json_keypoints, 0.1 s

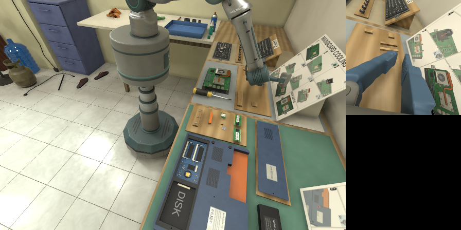R 731 -93 875, 46 76 -46, 88 -45 13, 16. Base. Camera 353 -940 1360, -11 69 -72, 99 17 2
{"arm": {"points": [676.4, -184.5, 930.2, 715.0, -85.1, 872.3, 747.1, -101.3, 877.2]}, "base": [0.0, 0.0, 0.000]}

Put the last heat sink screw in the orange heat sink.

{"arm": {"points": [693.2, -179.6, 920.1, 739.2, -83.3, 862.2, 770.5, -102.2, 867.5]}, "base": [0.1, 0.0, 0.000]}
